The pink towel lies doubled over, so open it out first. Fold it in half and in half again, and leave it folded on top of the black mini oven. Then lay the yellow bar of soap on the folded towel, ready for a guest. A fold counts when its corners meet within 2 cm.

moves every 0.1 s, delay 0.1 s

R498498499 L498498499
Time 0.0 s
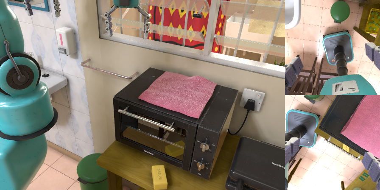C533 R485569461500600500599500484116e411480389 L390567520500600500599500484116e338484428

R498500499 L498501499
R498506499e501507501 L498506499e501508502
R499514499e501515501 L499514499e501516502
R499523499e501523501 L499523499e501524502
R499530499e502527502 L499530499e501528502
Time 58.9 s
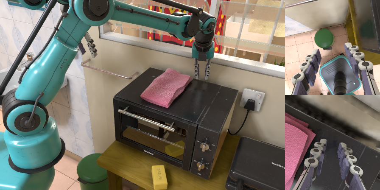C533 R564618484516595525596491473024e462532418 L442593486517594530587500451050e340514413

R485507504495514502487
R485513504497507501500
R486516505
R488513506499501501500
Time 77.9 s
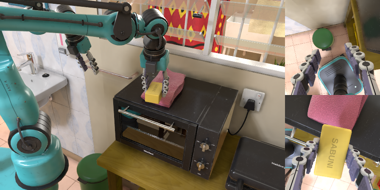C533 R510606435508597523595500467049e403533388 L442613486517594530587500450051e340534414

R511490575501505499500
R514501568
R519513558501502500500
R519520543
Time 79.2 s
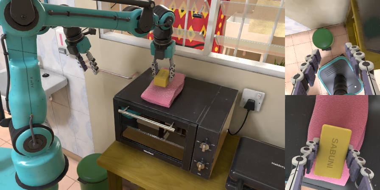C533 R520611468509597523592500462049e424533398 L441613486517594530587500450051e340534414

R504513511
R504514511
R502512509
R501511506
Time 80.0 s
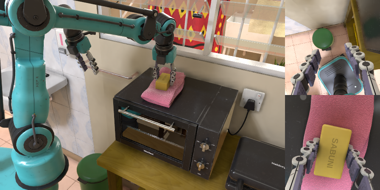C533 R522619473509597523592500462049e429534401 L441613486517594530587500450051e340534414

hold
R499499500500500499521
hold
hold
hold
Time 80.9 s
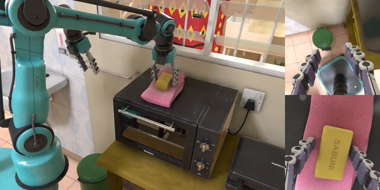C533 R522619473510597523592500462070e429534401 L441613486517594530587500450051e340534414

R497474495
R493458489
R489448482
R483446471
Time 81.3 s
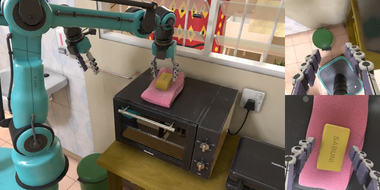C533 R522613472510597523592500462070e427534400 L442613486517594530587500450051e340534414

R478449462
R473457454
R471466451
R474476456
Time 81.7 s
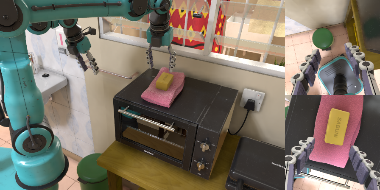C533 R515596460510597523592500462070e417532393 L441613486517594530587500450051e340534414

R479484465
R487491478
R493496488
hold
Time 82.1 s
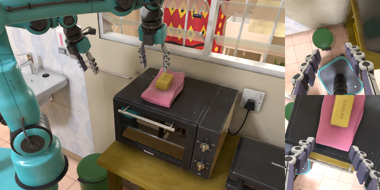C533 R509592450510597524592500462070e407532388 L441613486517594530587500450051e340534414

hold
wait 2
R498498499
R498498499500500500497 L500498499500500500495
R499501498 L509493500501502499500
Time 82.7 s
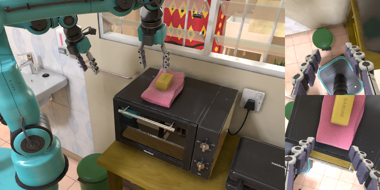C533 R509592449510597523592500462070e406532387 L441613486517594530587500450051e340534414

R500504497500500500491 L521487500503505498487
R502508495 L538480501505509497500
R503512494500500500492 L552476501507512495490
R505514493 L562474502509514494500
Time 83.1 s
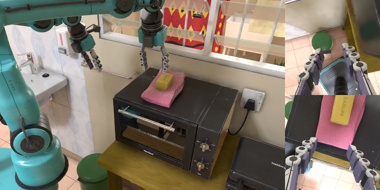C533 R509593449510597523592500462058e406532388 L449610486521593532584500445035e342534415

R505516493500500500492 L567475503509516492492
R506516493 L570478504510516492500
R506516493500501500491 L571481504509517491494
R507516493 L573486504509518490500
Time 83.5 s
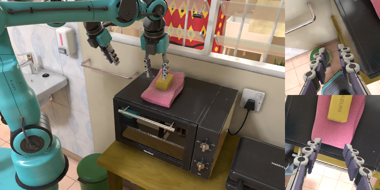C533 R512599447510597523592500462043e407532388 L470603487532588536574500432019e351537418

R508516494500501500489 L574490504509518489494
R508516495 L574495506509518488500
R509515495500500500489 L573498507508519488500
R510513496 L573503508508519488500
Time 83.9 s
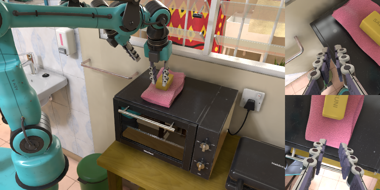C533 R514605445510597523592500461024e409532389 L493600489548580535559500420010e363543422

R512511496500500500490 L573507508507519487496
R512510496 L572512508507519486500
R512511496500501500492 L570516508506519486495
R510513496 L564521508505517488500
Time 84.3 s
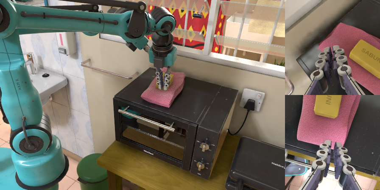C533 R519609444510597523592500461003e413532391 L517603492564571529542500409000e376552428

R508515497 L556524507504514490500
R505517498 L541526504503509493500
R502517498 L526526501501505495500
R500517498 L514525498
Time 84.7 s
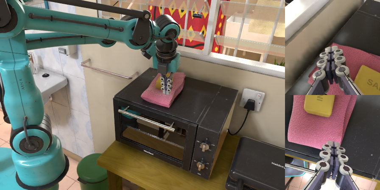C533 R521613444510597523592500460000e416532392 L533610494574564522529500404000e388566434

R498516498 L506524497
R498516499 L503523497
R499515499 L501522498
R499510499 L501515500
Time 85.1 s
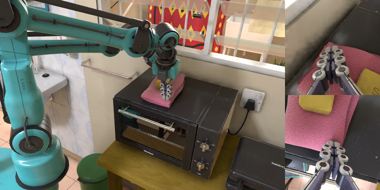C533 R521620443510597523592500460000e418532393 L537619493576562521527500404000e391570435

L501507503
L501501505
R499497499 L502498506
R499489500 L501490505
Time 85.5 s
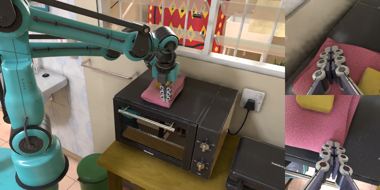C533 R521622443510597523592500460000e419532393 L538622494576561521527499404000e392572436

R500479499500500500514 L500479503501500500512
R500464496 L496467502
R500454491500500500540 L491458500501500500540
R502449484501500499540 L484458501500500500540
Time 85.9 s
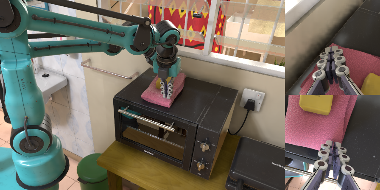C533 R522616443510597523592500460011e417532392 L538616495576562521527500404003e392572436

R504451479501500499540 L479462501500500500540
R505460478500500499528 L479471502500500499524
R504470480500500500500 L481480501
R502481486 L487488500
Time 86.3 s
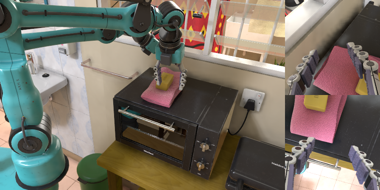C533 R523602437510597524592500460070e414532391 L533605496576562521527500404060e388566435

R501490492 L493494500500500500500
hold
hold
hold
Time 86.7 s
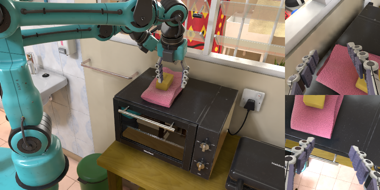C533 R524599435510597524592500460070e414532391 L531604496576562521527500404060e386563435

L498498499
R498496496 L492495500500500501504
R497493492 L481491501499500503500
R495489486500500500505 L466486503498500506511
R493484479 L450480505497500509500
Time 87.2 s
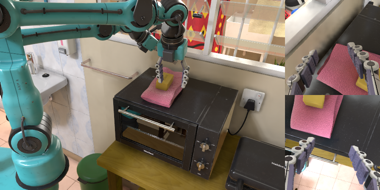C533 R524598434510597524592500460070e414532391 L529603497575562521527500404063e385562435

R492482475500500500508 L439476506497500511507
R492480473 L434474507497500512500
R494482475 L439476507497500511503
R495485480 L451480505498500509500
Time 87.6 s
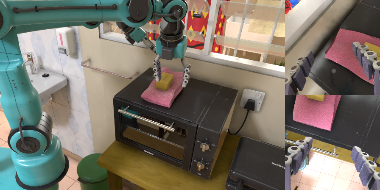C533 R522594428510597524592501460078e411532390 L513597499568570519527500404077e375553433

R496489486 L466486504498500507500
L481491501
hold
R499498498 L496497500
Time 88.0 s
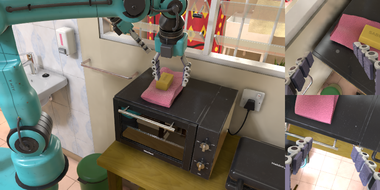C533 R521590422510597524592501460078e409532390 L500592500562576517527500404080e369549432

hold
hold
hold
hold
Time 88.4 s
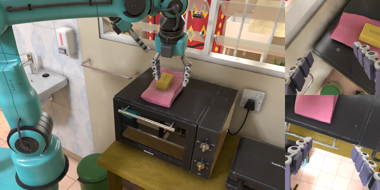C533 R521590422510597523592501460078e409532390 L499592501562577517527500404080e369549433

hold
hold
hold
hold
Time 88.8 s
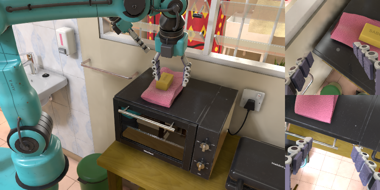C533 R521590422510597523592500460078e409532390 L499592501562577517527500404080e369549433

hold
hold
hold
hold
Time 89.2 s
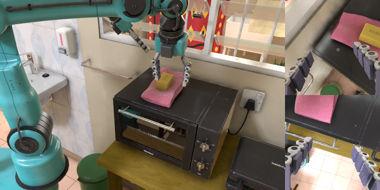C533 R521590422510597523592500460078e409532390 L499592501562577517527500404080e369549433

done
